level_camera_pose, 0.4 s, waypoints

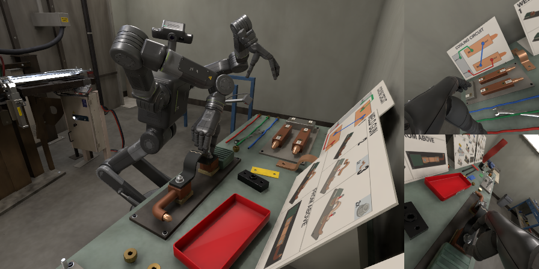R 26 359 669, 0 100 0, -48 0 -88, 12, tips 15 27 125, 15 66 125, 6 44 74, -10 40 66, -21 39 59. L 258 170 1020, 0 100 0, -96 0 28, 96, tips 15 12 123, 21 -106 124, 4 -106 125, -13 -107 122, -28 -104 102. Base. Camera 437, 0 40 92, 100 -1 0
R506590417500600500452500412012t500500500i500500500m500500500r500500500l500500500 L564542505500600500404500528096t500500500i500500500m500500500r500500500l500500500 B500500500

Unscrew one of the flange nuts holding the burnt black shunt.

R506590417500600500452500412004t500507499i500495500 L565543505
